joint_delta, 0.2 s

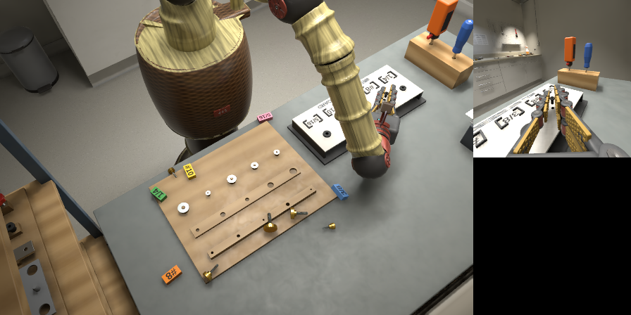R joints -16 59 20 70 64 95 28, 497 397 83, -66 74 -15, 75 66 0, 10. Torso joints 256. Base. Camera 1026 -256 891, -55 19 -81, 45 89 -9

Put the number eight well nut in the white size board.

R500506501496501499493499 B500500500
